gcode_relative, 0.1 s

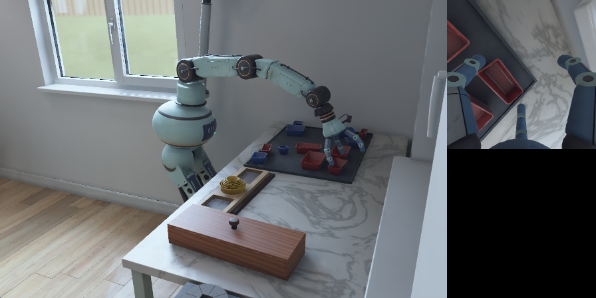R 776 -219 87, 48 -6 -87, 31 -92 23, 127, tips 0 -72 147, 62 36 147, -62 35 147. Base. Camera 994 -1750 700, -41 84 -36, 90 43 -4

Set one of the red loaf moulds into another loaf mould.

G91 G1 X-0.7 Y-0.9 Z-6.0 A0.0 B0.0 C0.0 S127.7
